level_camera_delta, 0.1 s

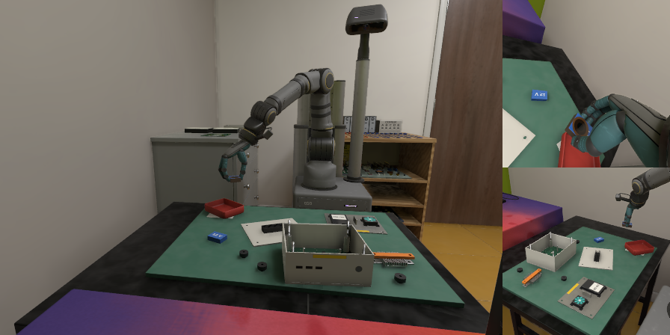R -52 200 799, 6 100 -7, -98 4 -22, 26, tips 13 21 104, 21 59 105, 6 60 105. Base. Camera 1010, 0 21 98, 100 0 0

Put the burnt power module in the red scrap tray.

R470529540504526505485t503526490i498486496m499488495 B500500500
